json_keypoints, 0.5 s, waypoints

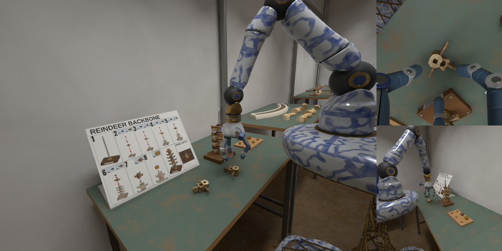R 359 220 849, 3 -1 -100, 90 44 3, 63, tips 0 -38 146, 33 19 147, -37 21 147. Base. Camera -63 756 1168, 78 -58 -26, -61 -79 -8
{"arm": {"points": [355.6, 221.4, 969.1, 322.2, 202.4, 848.1, 396.7, 238.5, 850.2], "thumb": [0.0, -37.7, 146.3], "index": [33.0, 19.2, 146.5], "middle": [-36.9, 20.9, 146.5]}, "base": [0.0, 0.0, 0.000]}

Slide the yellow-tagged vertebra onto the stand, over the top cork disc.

{"arm": {"points": [348.7, 221.8, 958.9, 313.2, 202.7, 838.9, 383.6, 241.5, 838.9], "index": [33.4, 19.9, 146.2], "middle": [-32.9, 18.9, 146.5]}, "base": [-0.2, -0.1, 0.000]}
